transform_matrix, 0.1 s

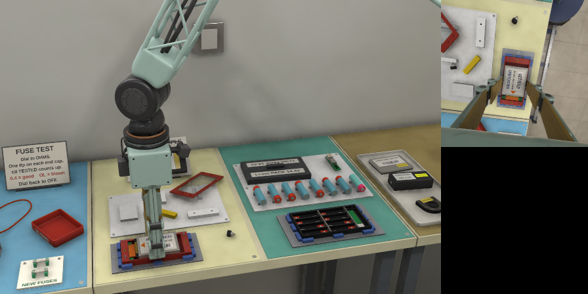R 278 -775 42, 0 0 -100, 72 70 0, 72. Base. Camera 994 -158 768, -75 -47 -48, -53 85 -1
matrix: -0.696 0.718 0.004 0.278 0.718 0.696 0.001 -0.775 -0.002 0.004 -1.000 0.042; gripper: 0.072
base: 0.000 0.000 0.000

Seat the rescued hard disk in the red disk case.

matrix: -0.696 0.718 0.005 0.278 0.718 0.696 -0.001 -0.776 -0.004 0.003 -1.000 0.050
